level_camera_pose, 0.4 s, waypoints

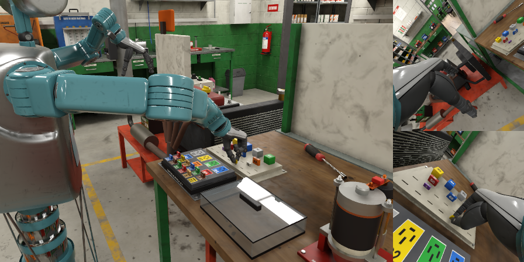R 125 440 888, 7 100 4, 87 -8 49, 0, tips 15 39 124, 16 54 125, 7 44 68. L -239 192 1179, 0 100 0, -87 0 -49, 96, tips 15 12 123, 21 -106 124, 4 -106 125. Base. Camera 480, -1 36 93, 100 2 0
R531610472507600504587492549000t500500500i500500500m500500500 L440548545500600500413500451096t500500500i500500500m500500500 B500500500

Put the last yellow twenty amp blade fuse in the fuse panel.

R530602471507600504587492549000t501512496i502487495m500500496
